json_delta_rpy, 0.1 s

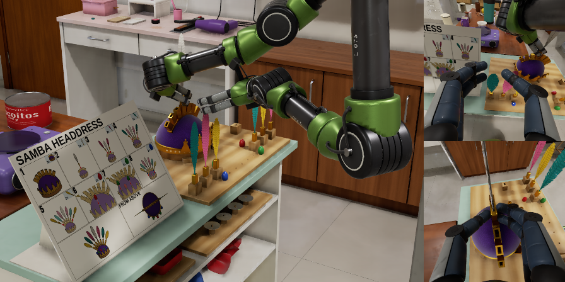R 678 -284 180, -17 -79 -59, -98 20 2, 9, tips 0 -13 145, 12 12 146, -12 12 147. L 476 -37 275, 91 -10 -41, -11 -99 0, 24, tips 0 21 146, 12 -20 147, -12 -20 147. Base. Camera -159 1366 816, 38 -84 -39, -91 -41 0

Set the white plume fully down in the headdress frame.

{"right": {"position": {"x": 0.1, "y": 0.0, "z": 1.0}, "thumb": {"thumb_x": 0.0, "thumb_y": -2.0, "thumb_z": 0.0}, "index": {"index_x": 0.0, "index_y": 2.1, "index_z": 0.0}, "middle": {"middle_x": 0.0, "middle_y": 2.0, "middle_z": 0.0}}}
